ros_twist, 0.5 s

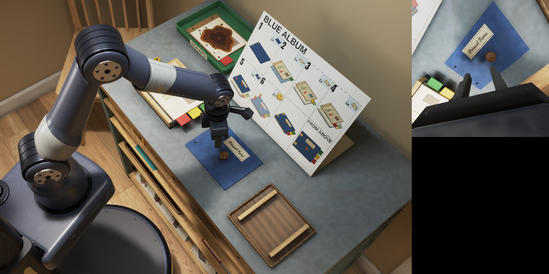R 420 -292 75, 0 0 -100, -77 -63 0, 45. Base. Camera -197 -645 1196, 45 29 -84, 52 -85 -1

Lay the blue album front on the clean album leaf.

twist: {linear: {x: -0.011, y: -0.072, z: -0.048}, angular: {x: 0.00, y: 0.00, z: 0.90}}
gripper: {position: 0.045}
cmd_vel: {linear: {x: 0.000, y: 0.000}, angular: {z: 0.000}}
